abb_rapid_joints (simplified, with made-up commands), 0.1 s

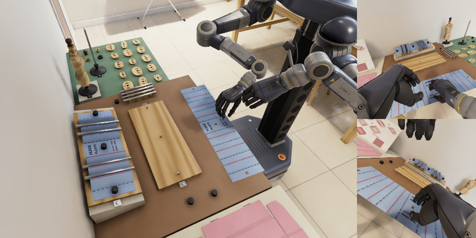R joints -6 77 -106 100 18 -90 115, 429 129 56, 31 17 -93, 94 5 33, 24, tips 15 27 125, 21 66 126, 4 67 125, -12 67 122, -28 69 109. L joints 84 73 -64 128 84 -74 48, 401 204 219, 5 -47 -88, -100 0 -5, 22, tips 15 -28 125, 21 -65 126, 4 -65 125, -12 -66 122, -28 -68 109. Torso joints 492. Base. Camera 893 680 790, -26 -62 -74, -92 40 -1
T_ROB_R: MoveAbsJ [-5.8,77.1,-105.5,100.4,18.2,-89.6,115.0], v10, fine, tool0;
T_ROB_R: g_MoveTo 24.1;
T_ROB_R: Set_thumb [15.0,27.4,124.5];
T_ROB_R: Set_index [21.0,66.4,125.7];
T_ROB_R: Set_middle [4.1,66.6,125.4];
T_ROB_R: Set_ring [-12.4,66.6,121.7];
T_ROB_R: Set_little [-27.6,68.9,109.2];
T_ROB_L: MoveAbsJ [83.8,72.9,-63.6,127.6,84.2,-73.8,47.9], v10, fine, tool0;
T_ROB_L: g_MoveTo 22.1;
T_ROB_L: Set_thumb [15.1,-28.3,124.5];
T_ROB_L: Set_index [20.9,-65.4,125.6];
T_ROB_L: Set_middle [4.1,-65.5,125.0];
T_ROB_L: Set_ring [-12.4,-66.1,121.7];
T_ROB_L: Set_little [-27.7,-68.1,109.2];
Set_torso [491.5];
Set_base [0.0,0.0,0.0];

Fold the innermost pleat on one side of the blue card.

T_ROB_R: MoveAbsJ [-10.3,75.4,-112.1,104.6,7.3,-97.9,123.7], v300, fine, tool0;
T_ROB_R: g_MoveTo 23.9;
T_ROB_R: Set_thumb [15.0,27.5,124.5];
T_ROB_R: Set_middle [4.1,65.9,125.5];
T_ROB_R: Set_ring [-12.5,66.6,121.7];
T_ROB_R: Set_little [-27.6,68.8,109.2];
T_ROB_L: Set_thumb [15.2,-28.3,124.6];
T_ROB_L: Set_index [20.9,-64.7,125.7];
T_ROB_L: Set_middle [4.1,-64.8,125.5];
T_ROB_L: Set_ring [-12.4,-65.4,121.7];
T_ROB_L: Set_little [-27.6,-67.9,109.2];
